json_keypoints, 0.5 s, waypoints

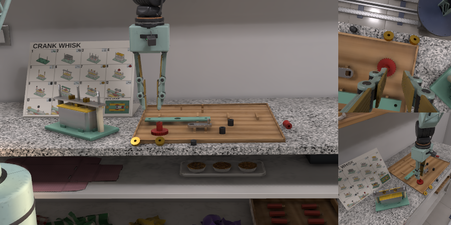R 108 -597 116, 1 2 -100, 62 79 2, 34. Base. Camera -1131 209 492, 79 -55 -27, -58 -81 -3
{"arm": {"points": [107.2, -599.1, 235.8, 91.7, -618.1, 115.3, 124.7, -575.9, 116.3]}, "base": [0.0, 0.0, 0.000]}

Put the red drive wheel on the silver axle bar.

{"arm": {"points": [89.6, -613.3, 217.0, 71.9, -634.0, 97.1, 106.1, -592.6, 97.0]}, "base": [0.1, 0.0, 0.000]}
